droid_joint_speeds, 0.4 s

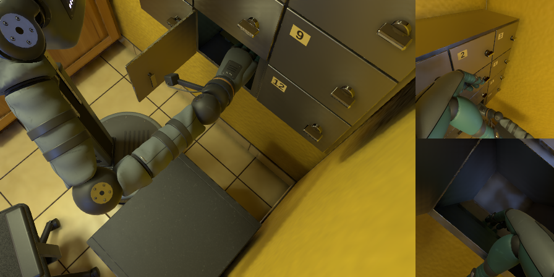R joints 38 52 -60 104 -80 18 136, 461 -49 447, 29 47 -83, 44 71 55, 96, tips 15 -13 123, 21 107 124, 4 108 125, -12 107 121, -29 104 102. L joints 161 7 -65 67 110 -104 108, 229 -97 1008, 14 -62 -77, -97 -23 0, 96, tips 15 12 123, 21 -106 124, 4 -107 125, -13 -107 122, -28 -104 102. Torso joints 834. Camera 353 -515 1139, 3 36 -93, 100 -4 2

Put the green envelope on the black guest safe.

[-0.15, 0.16, 0.09, 0.14, 0.15, -0.02, -0.15, 0.00, 0.000, 0.000, 0.000, -0.002, -0.002, 0.001, 0.003, -0.003, 0.001, 0.000, 0.000, 0.000, 0.000, 0.000, 0.000, 0.00, -0.01, 0.00, 0.00, 0.00, 0.00, 0.00, 0.00, 0.000, 0.000, 0.000, 0.000, 0.000, 0.000, 0.000, 0.000, 0.000, 0.000, 0.000, 0.000, 0.000, 0.000, 0.000, 0.000]
